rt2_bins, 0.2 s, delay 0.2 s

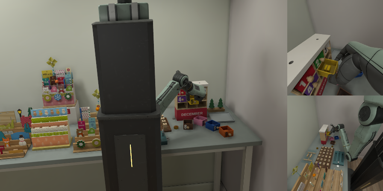R 435 -364 169, 59 7 -81, 11 -99 -1, 33, tips 19 20 148, 19 90 150, 8 54 76, -14 51 67. Base. Camera -1219 -98 781, 94 3 -33, 1 -100 -5

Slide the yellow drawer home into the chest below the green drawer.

0 129 129 128 128 128 128 217 128 128 128 128 128 128 128 128 128 128 128 128 128 128 128
